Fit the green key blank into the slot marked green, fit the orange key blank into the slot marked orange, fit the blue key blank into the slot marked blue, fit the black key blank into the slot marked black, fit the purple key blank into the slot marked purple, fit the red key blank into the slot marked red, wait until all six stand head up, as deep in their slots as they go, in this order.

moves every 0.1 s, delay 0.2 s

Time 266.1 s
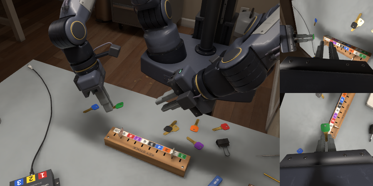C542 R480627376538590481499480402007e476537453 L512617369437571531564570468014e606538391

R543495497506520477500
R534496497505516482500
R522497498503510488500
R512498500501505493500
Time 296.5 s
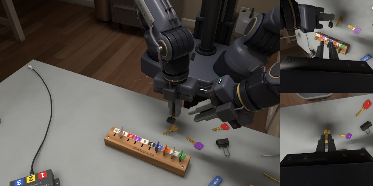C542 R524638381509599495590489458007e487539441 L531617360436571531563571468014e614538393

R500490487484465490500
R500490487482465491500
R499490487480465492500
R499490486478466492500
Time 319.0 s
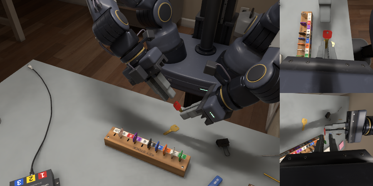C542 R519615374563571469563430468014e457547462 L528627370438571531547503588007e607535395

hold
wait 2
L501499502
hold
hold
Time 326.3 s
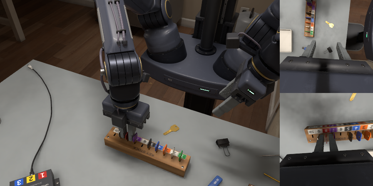C542 R490641362500600500590500456014e475552433 L546609361460589520544500590060e613529409

R497461514
R494454525500500500540
R492454535500500500540
R491461538500500500540
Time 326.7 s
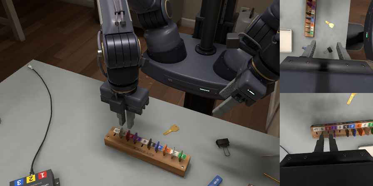C542 R489629366500600500590500456014e475547438 L546609360460589520544500590060e613529409

R492472531501500500540
R495481520501500500540
R498491510
hold
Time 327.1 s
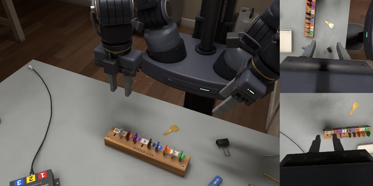C542 R486613380500600500590500456041e475537454 L546609361460589520544500590060e613529409

hold
hold
hold
hold
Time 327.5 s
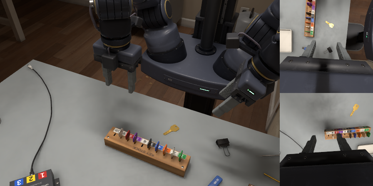C542 R485612381500600500590500456059e475536457 L546609360460589520544500590060e613529409

hold
hold
hold
hold
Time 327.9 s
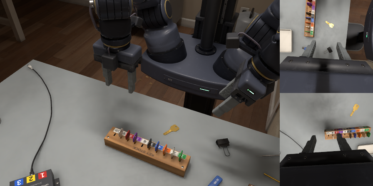C542 R485612381500600500590500456059e475536457 L546609361460589520544500590060e613529409

hold
hold
hold
hold
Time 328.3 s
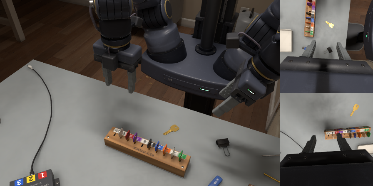C542 R485612381500600500590500456059e475536457 L546609361460589520544500590060e613529409

hold
hold
hold
hold
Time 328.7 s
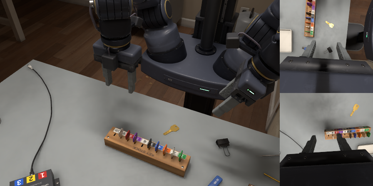C542 R485612381500600500590500456059e475536457 L546609361460589520544500590060e613529409

hold
hold
hold
hold
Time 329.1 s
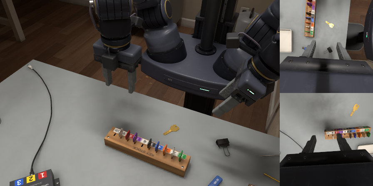C542 R485612381500600500590500456059e475536457 L546609361460589520544500590060e613529409

done
